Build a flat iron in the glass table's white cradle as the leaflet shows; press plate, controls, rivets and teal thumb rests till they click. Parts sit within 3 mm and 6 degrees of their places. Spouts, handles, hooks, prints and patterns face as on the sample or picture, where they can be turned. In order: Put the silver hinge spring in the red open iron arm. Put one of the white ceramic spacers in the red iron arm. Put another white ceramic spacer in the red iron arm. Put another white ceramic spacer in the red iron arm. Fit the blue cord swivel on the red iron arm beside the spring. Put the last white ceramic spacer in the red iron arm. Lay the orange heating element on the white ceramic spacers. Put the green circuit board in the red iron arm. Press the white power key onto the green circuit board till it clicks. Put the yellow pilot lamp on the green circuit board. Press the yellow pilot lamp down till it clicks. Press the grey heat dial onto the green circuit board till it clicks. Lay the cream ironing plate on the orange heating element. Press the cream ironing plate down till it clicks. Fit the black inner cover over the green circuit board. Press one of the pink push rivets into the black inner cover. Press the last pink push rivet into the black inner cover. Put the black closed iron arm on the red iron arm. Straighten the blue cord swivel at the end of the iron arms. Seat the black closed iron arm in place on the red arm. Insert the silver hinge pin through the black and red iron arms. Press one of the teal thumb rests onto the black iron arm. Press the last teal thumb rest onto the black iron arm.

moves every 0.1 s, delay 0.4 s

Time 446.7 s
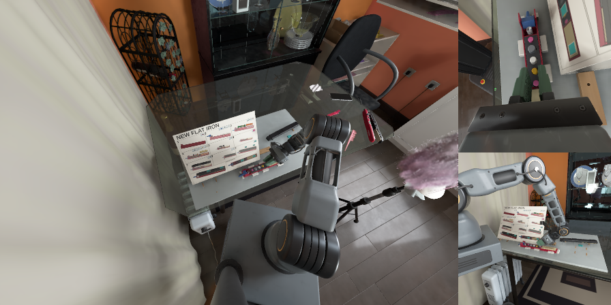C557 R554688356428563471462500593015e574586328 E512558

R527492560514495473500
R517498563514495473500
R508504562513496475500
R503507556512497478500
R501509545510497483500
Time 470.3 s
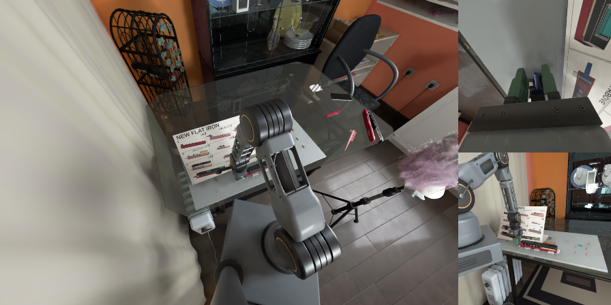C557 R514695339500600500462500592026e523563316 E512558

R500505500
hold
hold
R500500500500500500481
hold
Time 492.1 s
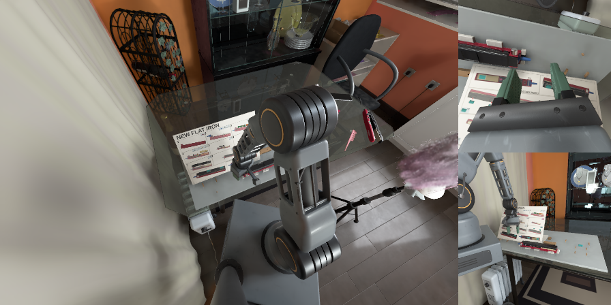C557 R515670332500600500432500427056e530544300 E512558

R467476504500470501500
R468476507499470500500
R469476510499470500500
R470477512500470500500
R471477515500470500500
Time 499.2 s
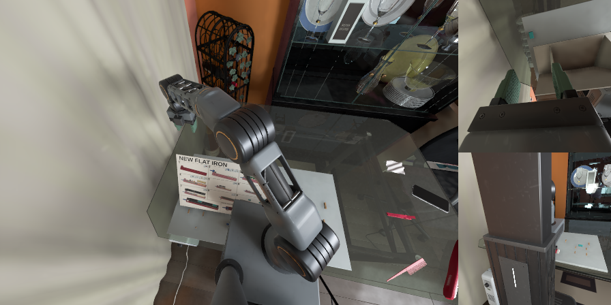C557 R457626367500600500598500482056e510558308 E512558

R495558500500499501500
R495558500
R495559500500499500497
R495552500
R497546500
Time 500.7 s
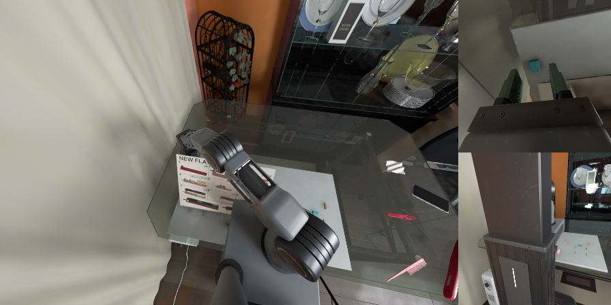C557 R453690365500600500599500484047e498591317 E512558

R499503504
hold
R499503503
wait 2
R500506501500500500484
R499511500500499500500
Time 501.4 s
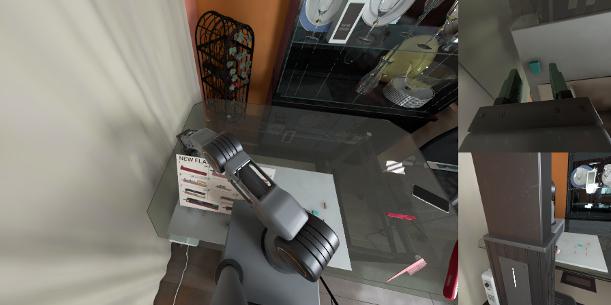C557 R453690366500600500599500484047e498592318 E512558

R499516500
R499519500
R499516501
R499511502
R499506502
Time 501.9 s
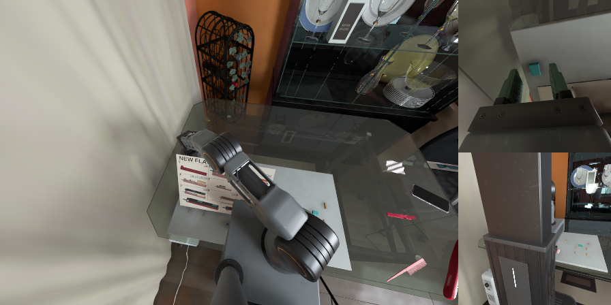C557 R452693365500600500599500485047e498593318 E512558

R500504502
hold
R500502502500499500469
hold
hold
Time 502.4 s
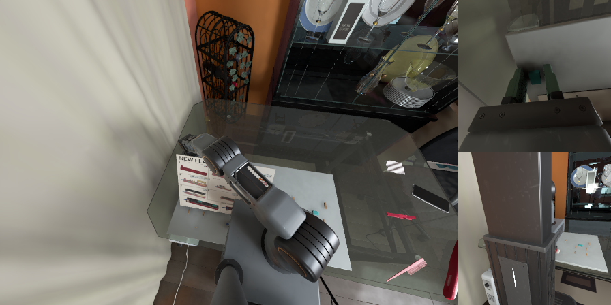C557 R452699365500600500599500485031e497598318 E512558

hold
hold
hold
hold
hold
R499496502
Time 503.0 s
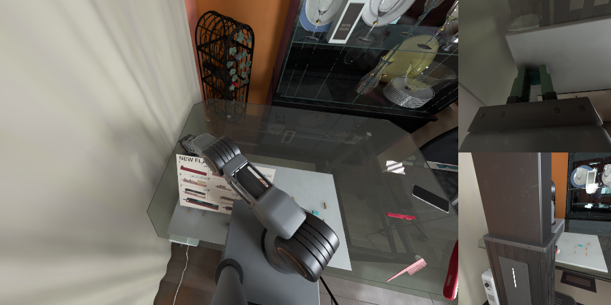C557 R453699365500600500599500486018e497598318 E512558

R499489502500501500500
R500478502
R503469503499503500500
R515464503499507500500
R530466502500511500500
R545478500500515500500
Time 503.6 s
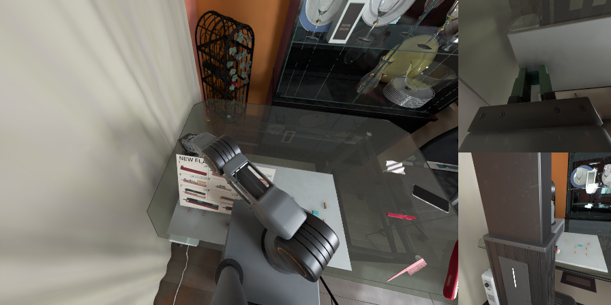C557 R452696365500600500599500486017e497596318 E512558

R554491498499517499500
R559497497499518499500
R559498497500518500500
R559498497500518500500
R558497496500517499500
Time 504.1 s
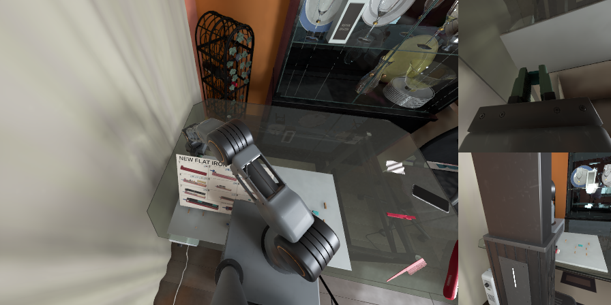C557 R464679365499600500595501470017e505576317 E512558

R555498496499516499500
R552499495499516499500
R548500495500515499500
R543500494500513500500
R540500494500512500500
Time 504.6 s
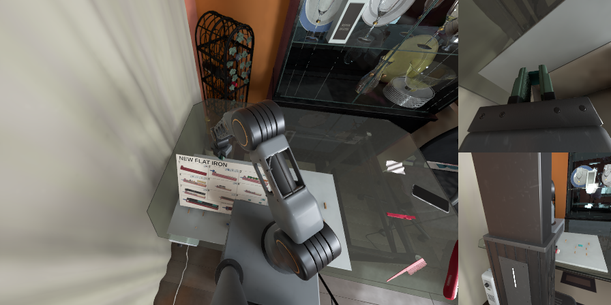C557 R496677363500600500580501440017e520562318 E512558

R538501493500512499500
R534501493500511499500
R531502493500509500500
R527502494499508500500
R525502494499508500500
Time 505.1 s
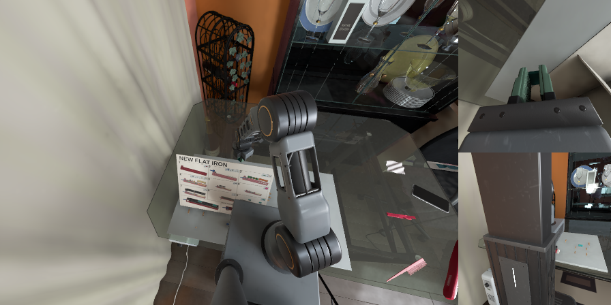C557 R522676359499600500561500421017e534556318 E512558

R523502494500507500500
R523502494500507499500
R522502495500507499500
R521502495500506500500
R521502494500506500500
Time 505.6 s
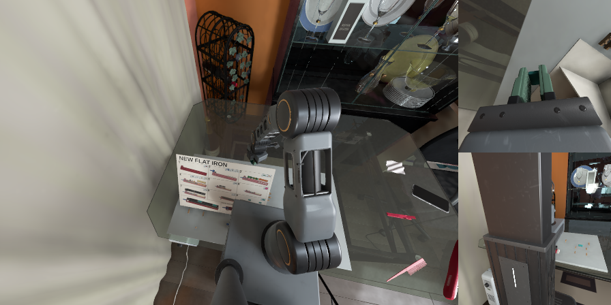C557 R538676354500600500546500411017e543553317 E512558

R521502494500507500500
R521502495500507500500
R521502495499506500500
R521502494499506500500
R520502494500506499500
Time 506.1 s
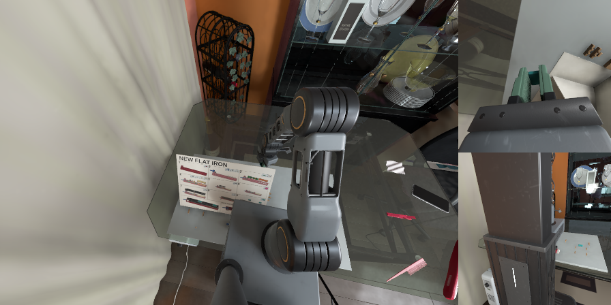C557 R550676350500600500535500406017e550551316 E512558

R517502496500505499500
R513502497500504500500
R507502499
hold
hold
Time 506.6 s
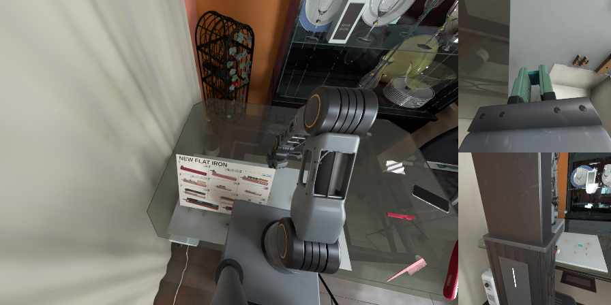C557 R561676346500600500523500403017e556551315 E512558

hold
B493500494
B482500485
B469501473
R501501500 B458501463
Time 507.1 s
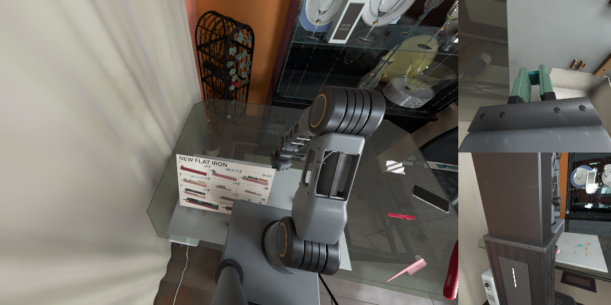C557 R564676345500600500520500402017e559551315 E512558

R502501501 B449502456
B442503451
R500501500500501500500 B437503447
B437503448
B439503449
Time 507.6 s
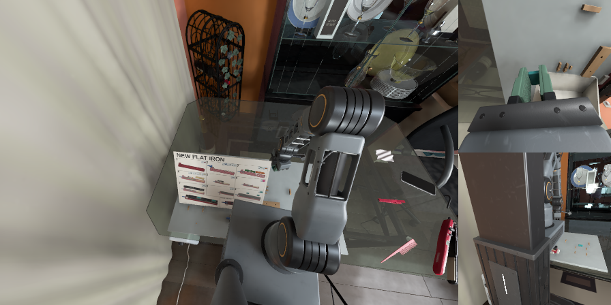C557 R564676345500600500520500402017e558551314 E512558

B442503452
B448502458
B459502466
B471501476
B483501487
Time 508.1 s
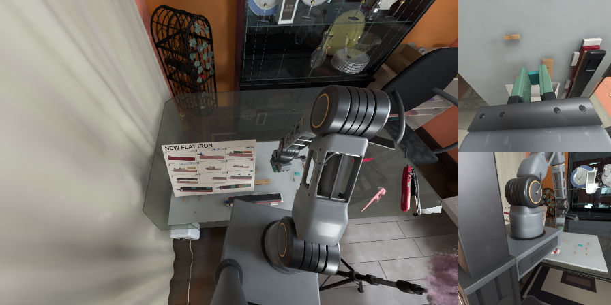C557 R563676341500600500519500402017e557548309 E512558

R499501502
hold
hold
hold
hold
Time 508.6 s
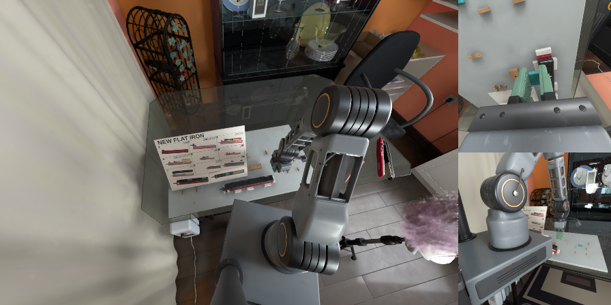C557 R563676341500600500519500402017e557548308 E512558

hold
R498502498 B500500500
R495504495
R490509490
R487513486
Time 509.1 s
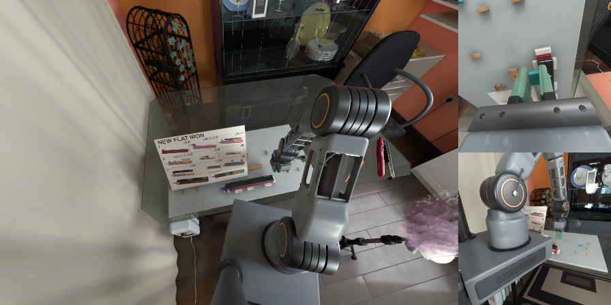C557 R563676340500600500519500402017e557548308 E512558

R487516486
R488517487500499500500
R493514493
R498510498
R500505500
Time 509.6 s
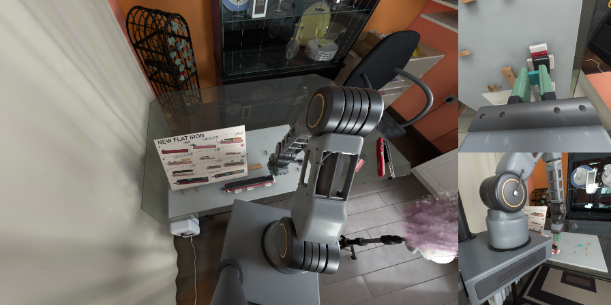C557 R559680337500600500519500402017e555549310 E512558

hold
hold
hold
hold
hold
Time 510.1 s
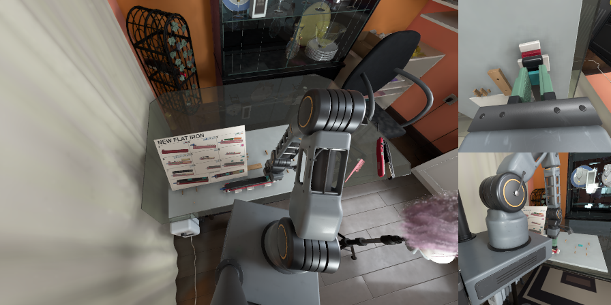C557 R556686333500600500520500402017e554554314 E512558

R501498499
hold
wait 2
R499503500
R499505500
R499505500
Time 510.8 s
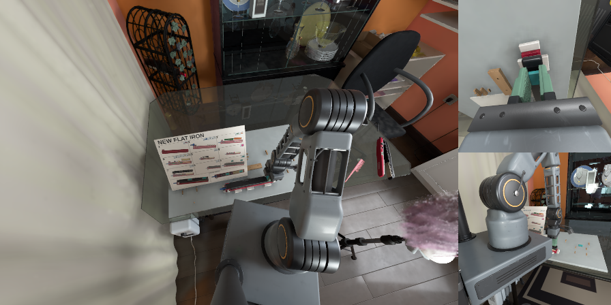C557 R556686333500600500520500402017e554553314 E512558

R499504500
R500503500
R500503500
hold
hold
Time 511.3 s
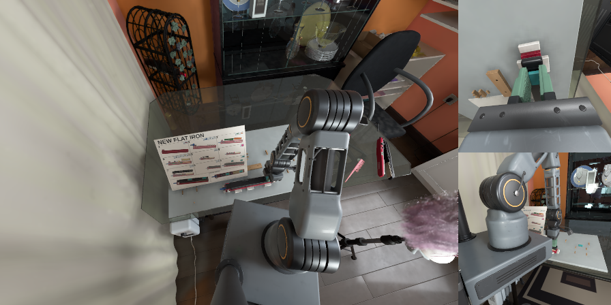C557 R556687333500600500520500402017e554555315 E512558

R500505500
R500508500
R500511500
R500514500
hold
hold
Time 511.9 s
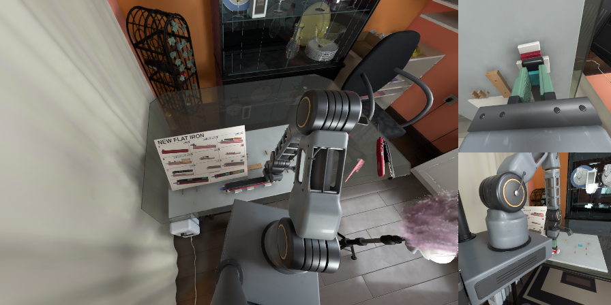C557 R556688333500600500520500402017e554555316 E512558

R500511500
R500507500
R500504500
R500502500
hold
hold
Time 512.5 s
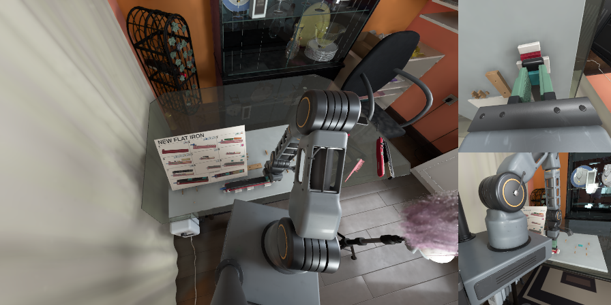C557 R556688334500600500520500402017e554556316 E512558

hold
R500499500
R500497500
R500497501
R499499502500499500500
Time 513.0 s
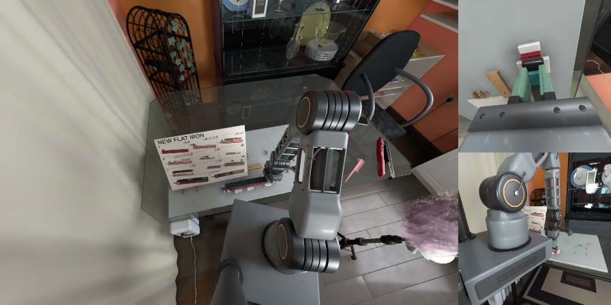C557 R556688333500600500520500402017e554555316 E512558

R499500503
hold
R500500500500500501500
hold
hold
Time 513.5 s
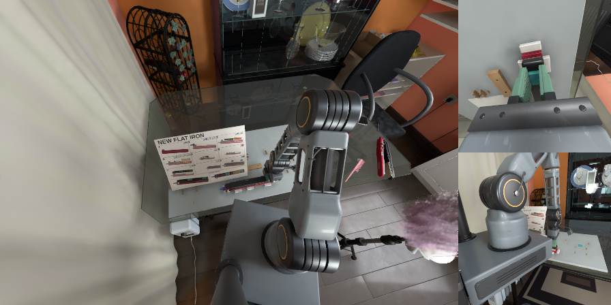C557 R556688334501600500521500402017e553555315 E512558

R500501500
R500502500500500500510
R500502500500500500508
hold
hold
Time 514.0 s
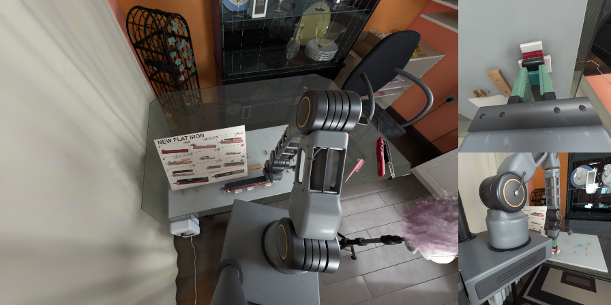C557 R556688334500600500521500402017e553555315 E512558

hold
hold
hold
hold
R500495500
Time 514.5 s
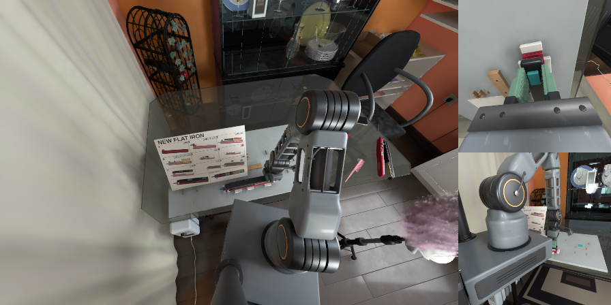C557 R556688334500600500521500402025e553556316 E512558

R501489501
R506484508
R514483517500501500536
R525490530500502500500
R533500540500503500500
R537505545500503500500
R538505546500503500500
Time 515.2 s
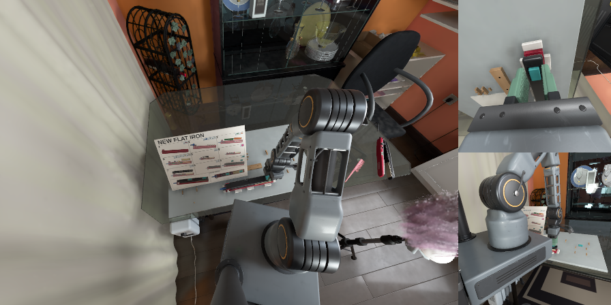C557 R557684335500600500521500402025e554552313 E512558

R538505546500503500500
R537506544500503500500
R530508536500503500500
R522511527
R512513516501501499500
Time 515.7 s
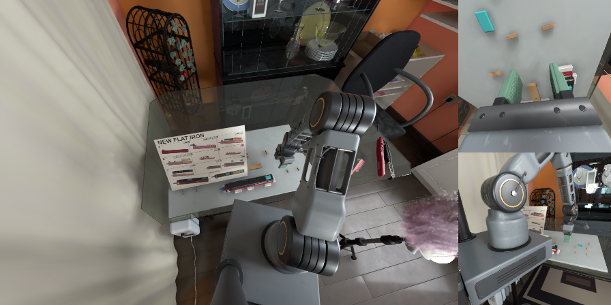C557 R574683356500600500516500401053e564559317 E512558

R504513505
R500508500
hold
hold
hold
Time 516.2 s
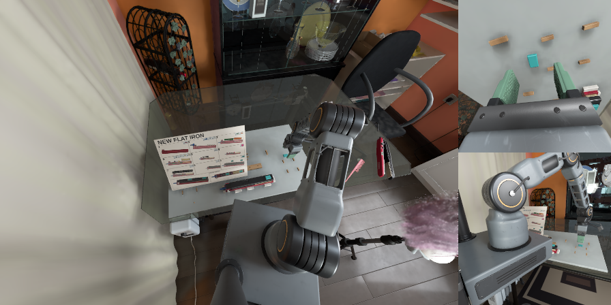C557 R588688373499600499512500401061e571572323 E512558

R500504500500500500470
R500509500
R500514500500499500500
R500516500
R500514499
R500509500
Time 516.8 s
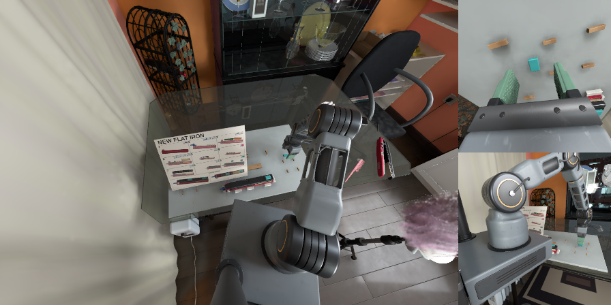C557 R588691373500600500512500401061e571574324 E512558

R500504500
hold
R500500500500500500469
hold
hold
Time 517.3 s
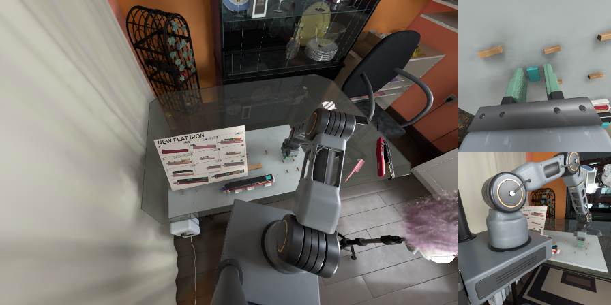C557 R588698373500600500513500401031e572579326 E512558

hold
hold
hold
hold
hold
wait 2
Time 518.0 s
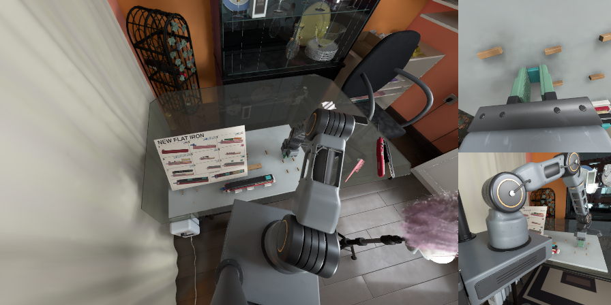C557 R588698373500600500513500401018e572579326 E512558

R500494500
R498488498
R493482491
R485479482500499500500
R475479471
R466482461499498500500
R462484456
